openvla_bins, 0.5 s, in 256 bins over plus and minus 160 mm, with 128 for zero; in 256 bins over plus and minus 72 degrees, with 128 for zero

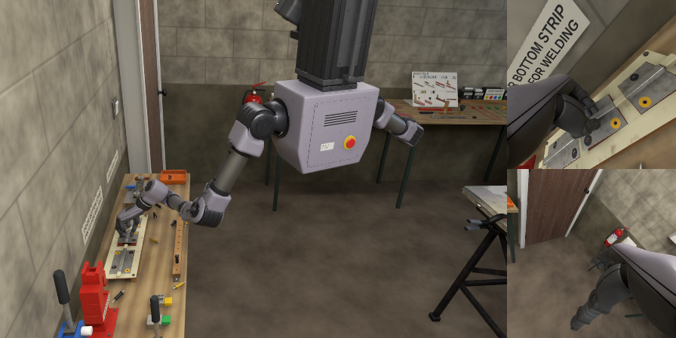R 349 -223 1923, -5 88 46, -46 -43 77, 96, tips 15 -12 123, 26 105 124, 5 106 125, -16 106 122, -40 102 103. L -502 256 1591, -10 95 30, 99 6 15, 8, tips 15 -33 124, 21 -56 125, 5 -56 125, -12 -43 55, -28 -40 51. Base. Camera 1892, 5 -88 -46

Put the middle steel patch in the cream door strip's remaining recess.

128 128 128 128 128 128 255 128 128 128 128 128 128 128 128 128 128 128 128 128 128 128 127 136 129 146 130 125 0 128 128 128 128 128 128 128 128 128 128 128 128 128 128 128 128 128 128
